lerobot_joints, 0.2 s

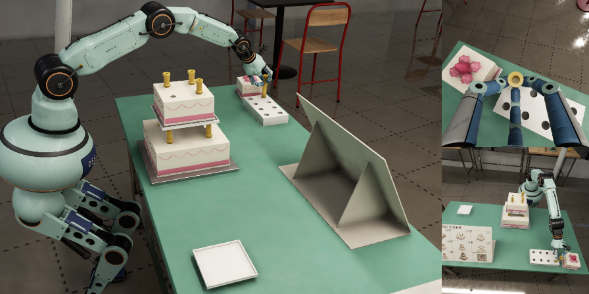R joints -30 51 55 11 27 95, 666 434 116, 45 44 -78, 32 -89 -31, 15, tips 0 -17 147, 13 9 147, -12 7 146. Torso joints 153. Base. Camera 510 -1309 779, -1 87 -50, 100 2 1
{"j1.pos": -29.5, "j2.pos": 50.9, "j3.pos": 54.9, "j4.pos": 10.8, "j5.pos": 27.2, "j6.pos": 95.3, "grip.pos": 11, "thumb_x.pos": 0.0, "thumb_y.pos": -16.7, "thumb_z.pos": 146.6, "index_x.pos": 13.2, "index_y.pos": 9.2, "index_z.pos": 146.9, "middle_x.pos": -12.1, "middle_y.pos": 7.2, "middle_z.pos": 146.1, "t1.pos": 153.1, "forward.pos": 0.0, "left.pos": 0.0, "turn_left.pos": 0.0}

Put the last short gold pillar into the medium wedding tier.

{"j1.pos": -29.7, "j2.pos": 49.1, "j3.pos": 54.4, "j4.pos": 9.9, "j5.pos": 29.2, "j6.pos": 96.4, "grip.pos": 0, "thumb_x.pos": 0.0, "thumb_y.pos": -8.6, "thumb_z.pos": 142.8, "index_x.pos": 4.2, "index_y.pos": 1.1, "index_z.pos": 140.9, "middle_x.pos": -4.8, "middle_y.pos": 2.5, "middle_z.pos": 142.3, "t1.pos": 153.2, "forward.pos": 0.0, "left.pos": 0.0, "turn_left.pos": 0.0}
